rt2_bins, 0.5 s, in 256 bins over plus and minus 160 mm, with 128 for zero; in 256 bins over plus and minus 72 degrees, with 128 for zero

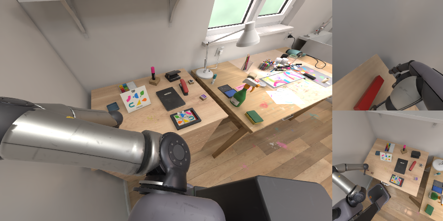R 377 -241 852, 0 0 -100, 83 56 0, 61, tips 12 -10 103, 13 89 104, 5 37 62, -8 34 55. Base. Head -83 52. Camera 60 -76 1409, 7 -61 -79, -99 -12 0

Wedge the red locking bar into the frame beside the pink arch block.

0 129 128 113 128 128 128 63 128 128 128 128 128 128 128 128 128 128 128 128 128 128 128 128 128
